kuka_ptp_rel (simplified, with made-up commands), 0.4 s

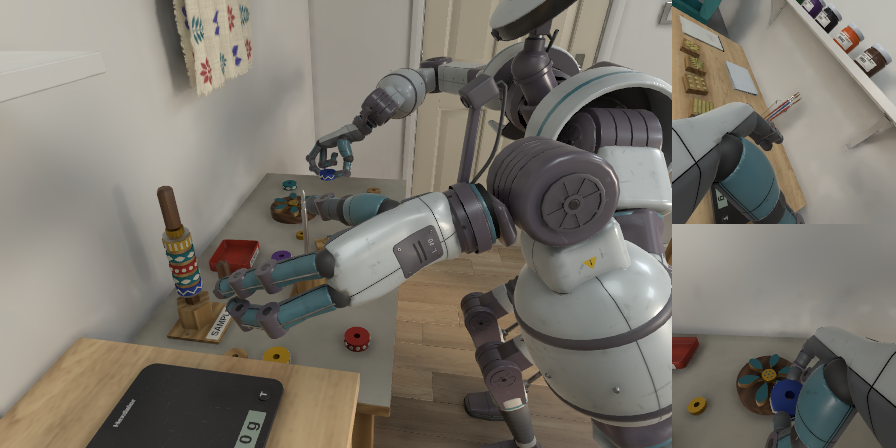R joints 103 76 -78 141 41 -66 106, 606 -218 111, 18 43 -89, 92 -39 -1, 26, tips 24 26 133, 25 90 135, 9 55 79. L joints 36 49 48 130 56 -84 98, 593 561 378, 81 -51 -30, -47 -86 20, 119, tips 21 14 152, 30 -130 154, 6 -130 154. Torso joints 333. Camera 516 907 605, 5 -86 -50, -100 -5 -2

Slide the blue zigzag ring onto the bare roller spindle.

R: PTP_REL {A1 5.24, A2 -12.24, A3 0.94, A4 0.30, A5 2.81, A6 -10.74, A7 3.75}
R: GRIP(11.4)
L: PTP_REL {A1 -0.04, A2 -0.06, A3 -0.04, A4 -0.07, A5 -0.03, A6 0.06, A7 -0.07}
